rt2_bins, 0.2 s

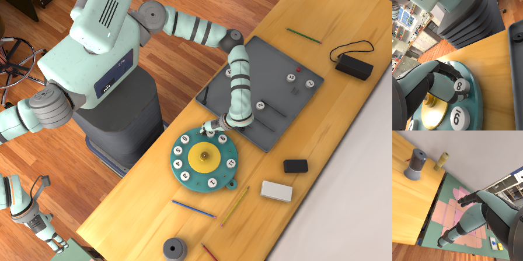R 360 -482 262, 1 0 -100, 94 -34 1, 81, tips 13 -10 103, 18 89 104, 3 90 105. L 475 110 41, 0 -1 -100, 73 68 0, 25, tips 13 -20 104, 21 -58 105, 6 -59 104. Base. Camera 718 -310 1198, -23 31 -92, 79 61 1

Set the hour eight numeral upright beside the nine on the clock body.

0 128 128 128 128 128 128 0 128 128 128 128 128 128 128 128 128 128 127 132 128 128 128 219 124 151 140 130 116 132 128 118 132 128 128 128
